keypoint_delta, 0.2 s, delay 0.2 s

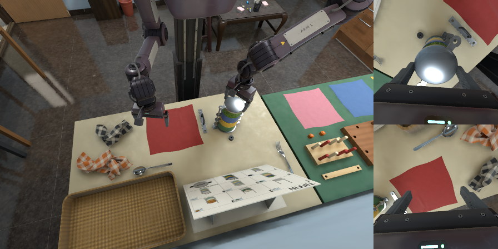R -139 640 386, 0 100 0, -100 0 9, 110. L 229 649 499, 0 100 0, -70 0 71, 94. Base. Camera 844, 1 86 51, 100 -1 0

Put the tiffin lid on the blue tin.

R501500500 L500508500506500493493501506 B500500500
